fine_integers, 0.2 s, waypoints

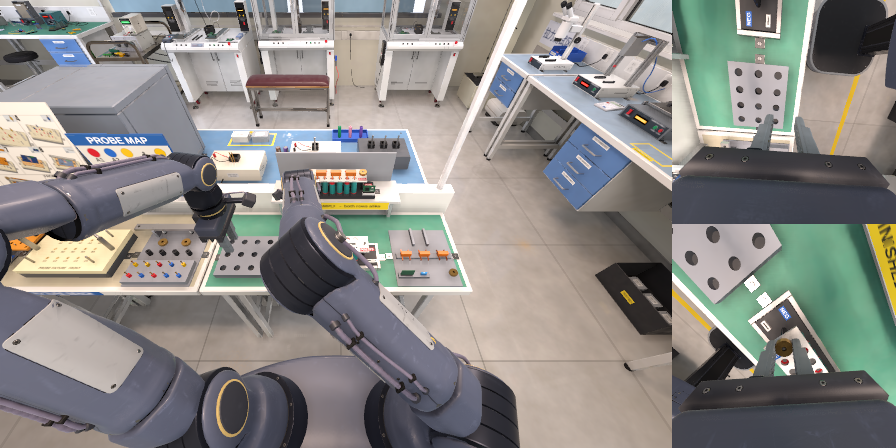R 486 88 96, 0 0 -100, 86 -50 0, 23. L 418 273 186, 0 0 -100, -100 0 0, 30. Base. Head 0 50. Camera 50 2 697, 64 0 -77, 0 -100 0
48649,8774,9611,-27206,-15662,37,2305,41778,27280,18607,22181,-22212,23,2984,0,0,0,-8,8711

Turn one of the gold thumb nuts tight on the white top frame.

48649,8774,9611,-25512,-18306,84,3405,41786,27238,18570,22170,-22186,55,2984,-50,50,1,-165,8709
